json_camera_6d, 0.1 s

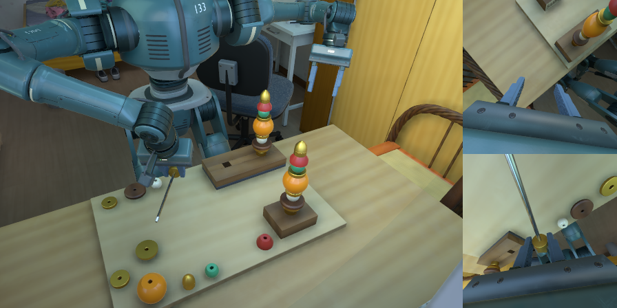R -138 43 778, 2 49 87, -100 -3 4, 29. L 266 -187 940, -17 95 26, -91 -25 32, 60. Base. Camera 1404, 0 -79 -62
{"right": {"position": [-0.138, 0.043, 0.778], "rotation": [-0.045, 0.874, -0.485, -0.999, -0.028, 0.042], "gripper": 0.029}, "left": {"position": [0.266, -0.187, 0.940], "rotation": [-0.372, 0.180, -0.911, -0.912, -0.254, 0.322], "gripper": 0.060}, "base": [0.000, 0.000, 0.000]}

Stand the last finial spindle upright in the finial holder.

{"right": {"position": [-0.127, 0.024, 0.779], "rotation": [0.209, 0.863, -0.460, -0.974, 0.141, -0.178], "gripper": 0.018}, "left": {"position": [0.266, -0.187, 0.940], "rotation": [-0.372, 0.180, -0.911, -0.912, -0.254, 0.322], "gripper": 0.060}, "base": [0.000, 0.000, 0.000]}
